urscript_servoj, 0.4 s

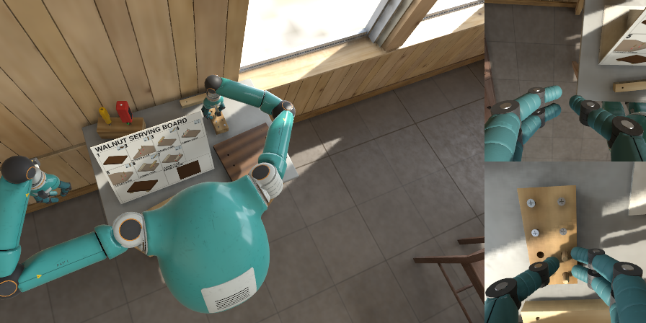R joints 89 62 -53 99 81 -97 -36, 536 -215 55, 1 -1 -100, -1 100 -1, 13, tips 0 -15 146, 12 15 147, -12 15 147. L joints 132 126 -67 124 -56 116 -54, 281 413 308, 1 0 -100, 0 -100 0, 8, tips 0 13 146, 12 -12 147, -12 -12 147. Torso joints 375. Base. Camera -176 67 1359, 32 -22 -92, -38 -92 9
servoj([1.5448, 1.0887, -0.9227, 1.7296, 1.4169, -1.6844, -0.6306]) # right
rq_move(229) # right
set_thumb([0.000, -0.015, 0.146]) # right
set_index([0.012, 0.015, 0.147]) # right
set_middle([-0.012, 0.015, 0.147]) # right
servoj([2.3086, 2.1977, -1.1647, 2.1701, -0.9729, 2.0164, -0.9449]) # left
rq_move(238) # left
set_thumb([0.000, 0.013, 0.146]) # left
set_index([0.012, -0.012, 0.147]) # left
set_middle([-0.012, -0.012, 0.147]) # left
set_torso([0.375])
set_base([0.000, 0.000, 0.0000])

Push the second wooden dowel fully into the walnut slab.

servoj([1.5434, 1.0911, -0.9219, 1.7304, 1.4175, -1.6839, -0.6324]) # right
rq_move(251) # right
set_thumb([0.000, -0.009, 0.146]) # right
set_index([0.012, 0.009, 0.147]) # right
set_middle([-0.012, 0.009, 0.147]) # right
